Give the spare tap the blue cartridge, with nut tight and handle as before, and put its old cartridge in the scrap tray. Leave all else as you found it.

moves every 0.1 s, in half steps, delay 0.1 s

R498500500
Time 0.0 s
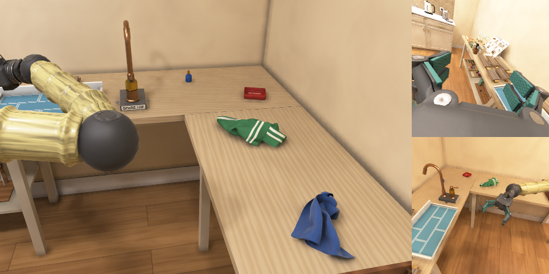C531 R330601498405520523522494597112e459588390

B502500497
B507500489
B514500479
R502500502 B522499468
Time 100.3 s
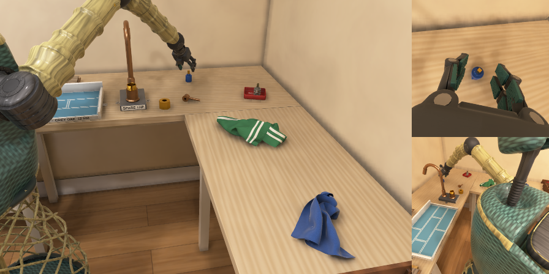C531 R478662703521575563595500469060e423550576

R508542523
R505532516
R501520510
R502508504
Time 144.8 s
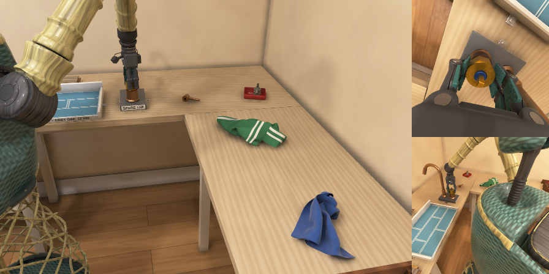C531 R418656626500600500469500595050e432513543

R498502500500600498500
R498502500500554498500
R498500502500522500490
R500500500498512500490
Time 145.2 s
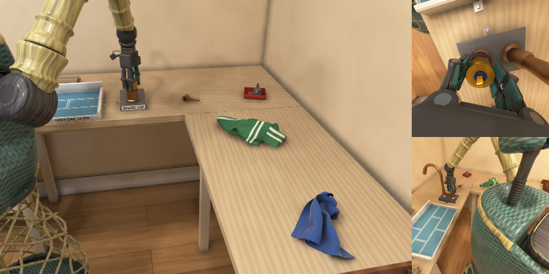C531 R418657626500600500530500595052e418509546

R500500500500508500490
R500500500500508500500
hold
hold
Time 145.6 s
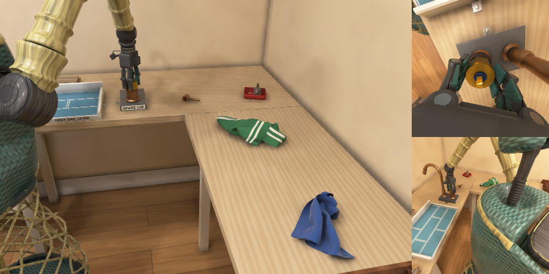C531 R418657626500600500532500595052e417509546

R500500500500508500514
hold
hold
hold
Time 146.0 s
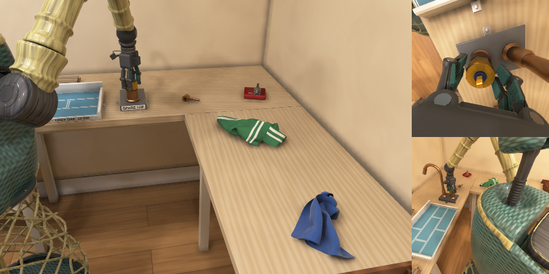C531 R418657626500600500534500594066e417509546

hold
hold
R498480500
R498458500
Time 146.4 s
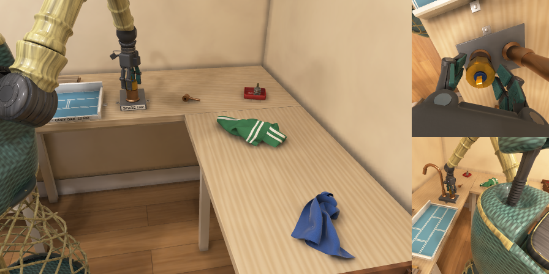C531 R418655626500600500535500594066e416508545

R500440500
R502436500500500500497e503474464
R510446503500498500500e513482469
R522462506500498500495
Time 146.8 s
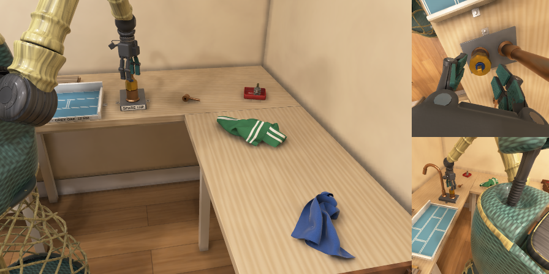C531 R419643626500600500534500594063e417503538

R537478509500496502500
R553492510500494502493
R577504514500492504500
R595508520500490504495
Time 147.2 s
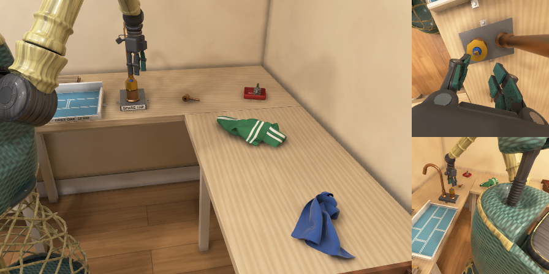C531 R430640628498600500530500595051e426505537

R604518523500488502500e582544503
R608526523502490502500
R607538521502492502500
R607546521502492502497
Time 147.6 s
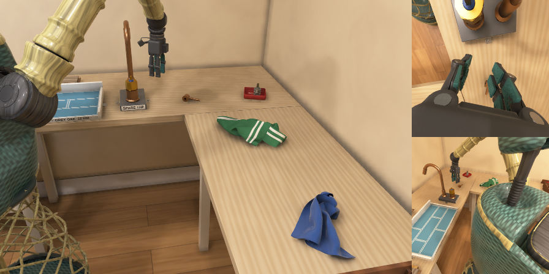C531 R454645633496600500523501597046e443516538

R601550520500492500500
R601552520500494500500e561566517
R597550520502494500500e561568513
R595550518502494500500
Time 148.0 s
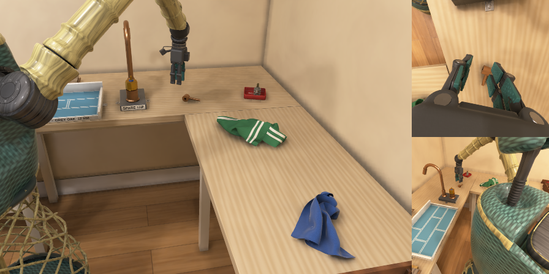C531 R473655638494600500519501598043e454527541

R581544517502496500500
R565534515502496500497
R543522510
R524512506
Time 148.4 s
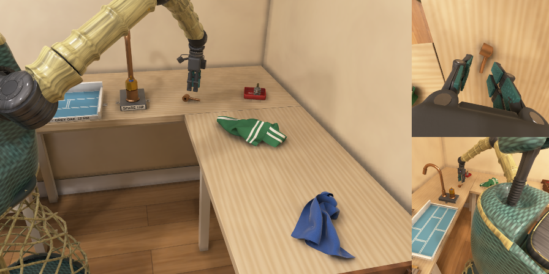C531 R491664641493600500515501599040e465542544

R510504503
R504502502
R500500502500498500500
hold
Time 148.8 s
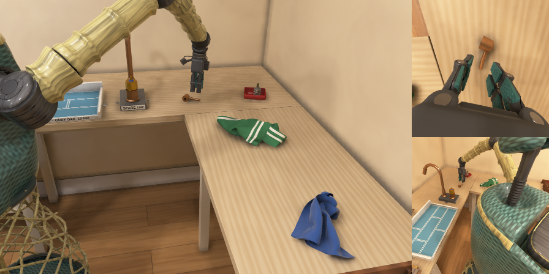C531 R493665642493600501515500599040e465543545

hold
hold
hold
R496514502500498498500
R494530505500496496500
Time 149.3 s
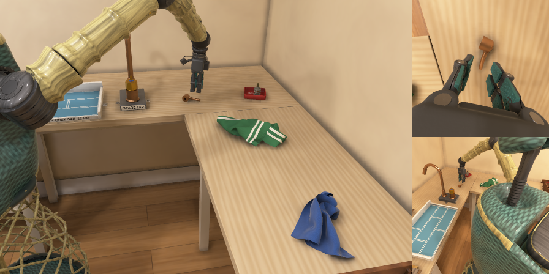C531 R493665642494600501514500599040e465543545

R493540507
R495540508500498496500e501522514
R498538502500498498500
R498534500
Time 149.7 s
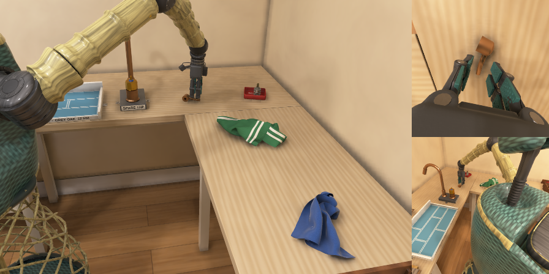C531 R492674643496600500512500599040e464547548

R498528500
R498522500
R498510500
hold
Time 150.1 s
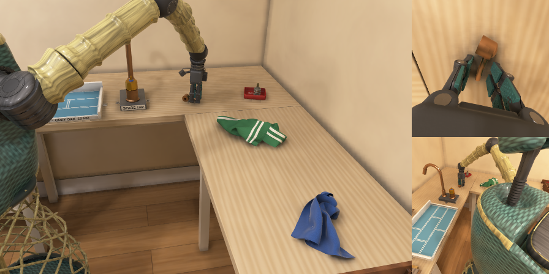C531 R491680643496600500511500599040e465551550

hold
R500498500500500500460
hold
hold
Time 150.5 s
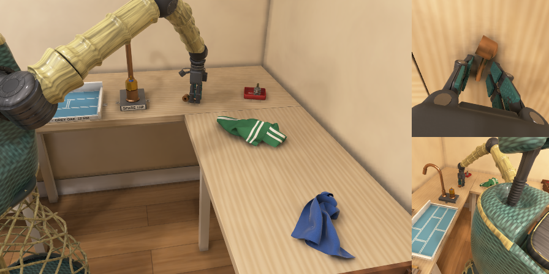C531 R492680643496600500511500599021e465551550

hold
hold
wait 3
R498478500502500498500
R500460498504502494500
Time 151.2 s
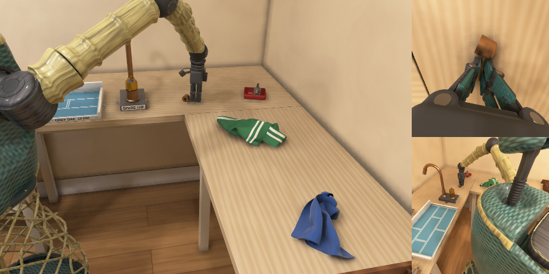C531 R492680643496600500511500599011e465551550

R502458494507506489500
R505472490513510485500
R509480487520514478500
R511482483524516472500
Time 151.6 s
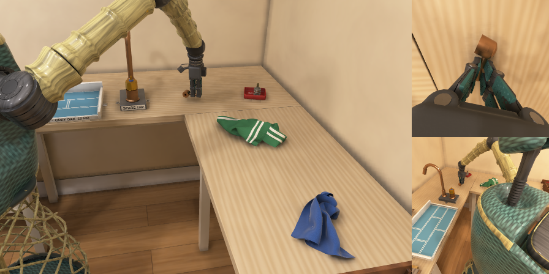C531 R493673642506599509517490598011e459538547

R510480481529518470500
R510478481533520469500
R512480481532518473500e382454542
R509486485528514476500e381478552
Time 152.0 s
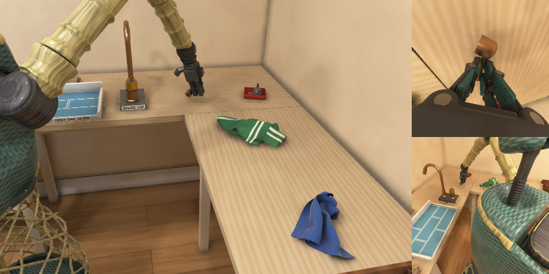C531 R495669638529591529525464590011e437525553

R509492485526514478500
R507496489526514480500
R505498490528512478500e363544577
R507504491532514477500e369566579
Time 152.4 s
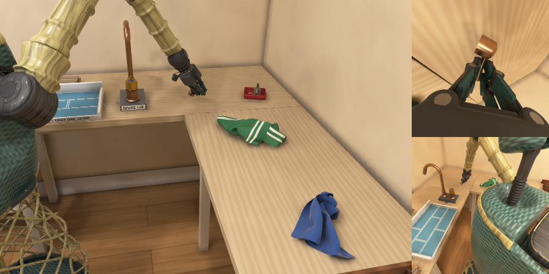C531 R497667635543580541527445579011e416526563

R509512489538514475500e381588578
R507516491542514473500e412588565
R505516492540512475500e456576547
R507514491534510479500e496554528
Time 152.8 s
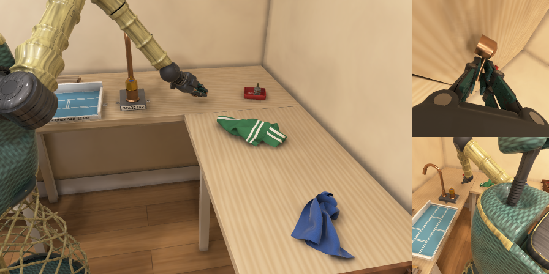C531 R499669633560558555522422558011e394541578

R505516490525506484500e523532514
R502516494517504489500e534518505
R500516498e532508501
R500518498e530504499
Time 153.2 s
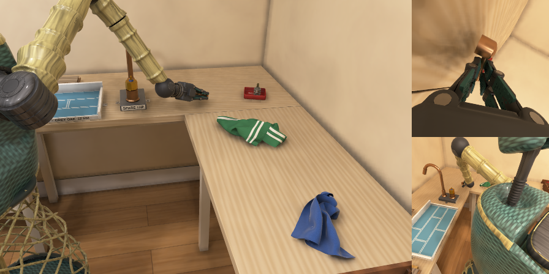C531 R500672631569539561515410541011e396549582

R498518500500500500500e530502497
R498516500e526502496
hold
hold
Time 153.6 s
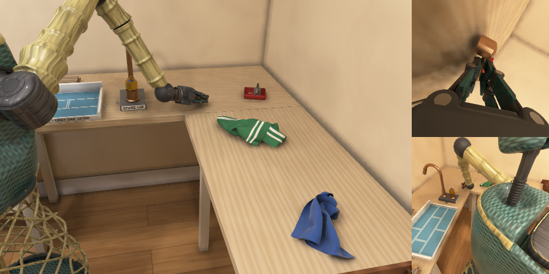C531 R500676631569538561514409540011e402550581

hold
hold
R500500500502500500515
hold
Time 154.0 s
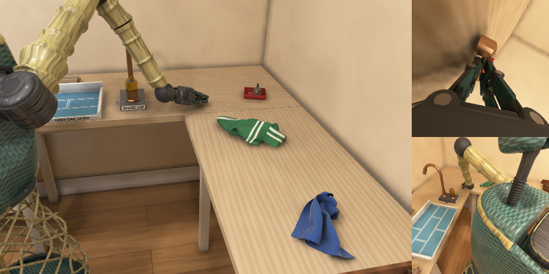C531 R500676631569538561514409540011e402550581

R500500500500500500500
hold
hold
hold
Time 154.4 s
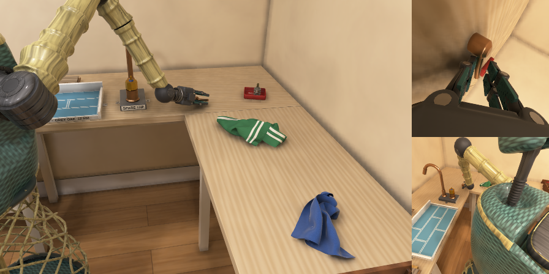C531 R500676631569538561514409540026e403550581

R485492487e509480489
R472484476e522458476
R470476471500500504500e535440461
R474474478497498510506e546434452
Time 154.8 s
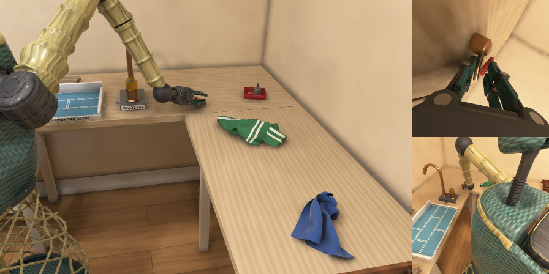C531 R497675628569538561514409540026e405546579

R485474491497496518500e553432444
R496472502494494526508e559430437
R501470508491492535500e579424418
R503464510491490541505e603422396
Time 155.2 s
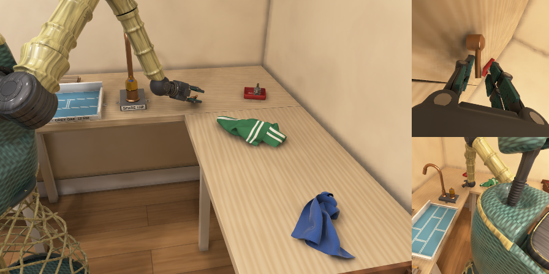C531 R493668626561550562526414544038e419528563

R505464512490488545500e618432383
R505470510490488545504e618454383
R503478512490488545500e622476388
R501488510491490541500e629502392
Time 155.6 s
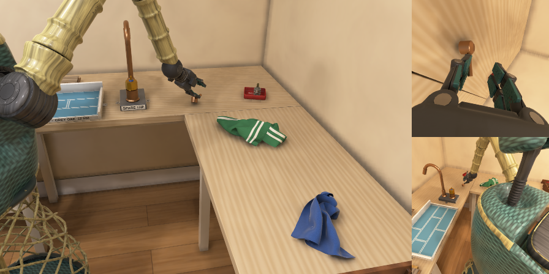C531 R494662629536570561548430552048e443517540

R503496508491490539503e635524395
R505502506491490537500e635544399
R508504505491492535503
R501506508493492540500
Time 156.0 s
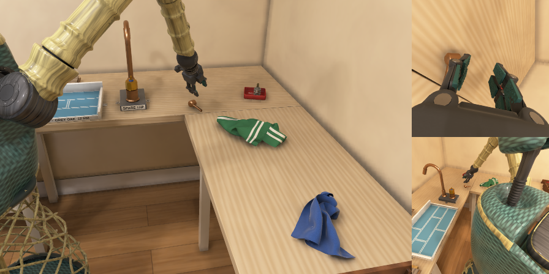C531 R494661631515580558560447560051e463522525

R501506510490490545503e606586431
R501506510490488547500
R501506510492488549500
R503506508492490546500
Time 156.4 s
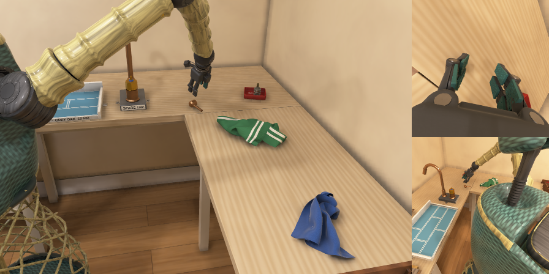C531 R494662633484584551569472567057e485538511

R503504508493492540503
R500502506496494530500
R498500504496494520500
R500500502499496512500
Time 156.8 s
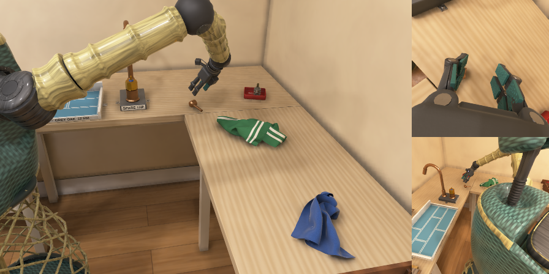C531 R495663635458579545569496572060e495555509

hold
hold
hold
hold
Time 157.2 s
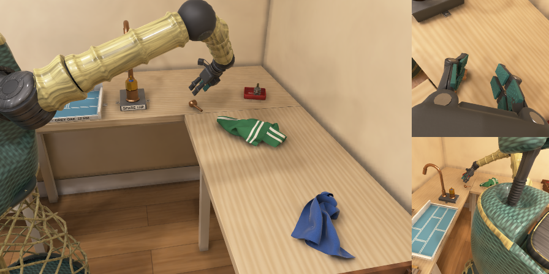C531 R496663635453576544568500574060e496558509

hold
R498500498498500500497
R499500490493502493500
R500502480485504487493
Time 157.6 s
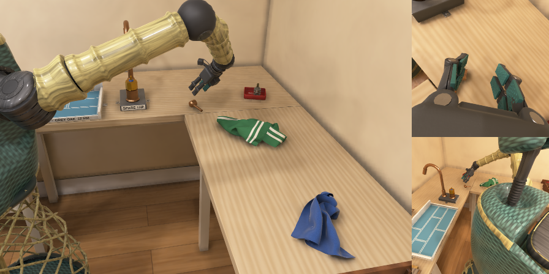C531 R495663635453577543568500574059e496558509

R499502470478504478500
R499504462472504474494
R502506454466506469500
R502506452465506467496e410418563
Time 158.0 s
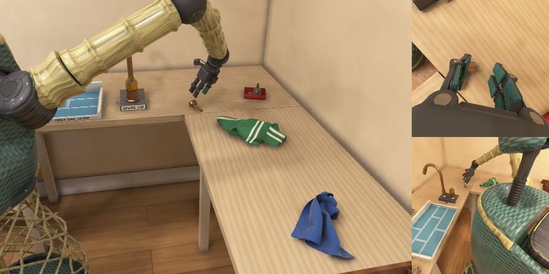C531 R496664629466588533570501571046e487545515

R502504456469506467500
R503502462474506472500
R502500474482504480500
R501502484487502489500
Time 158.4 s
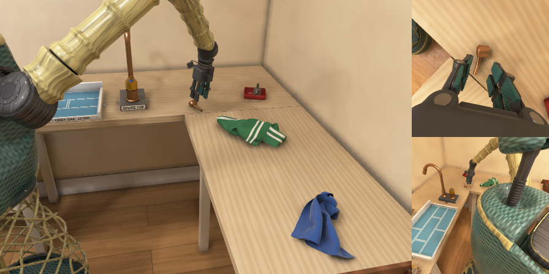C531 R497665618489599512574500567042e466529529

R501504490493500493500
R500502496496500498500
hold
hold
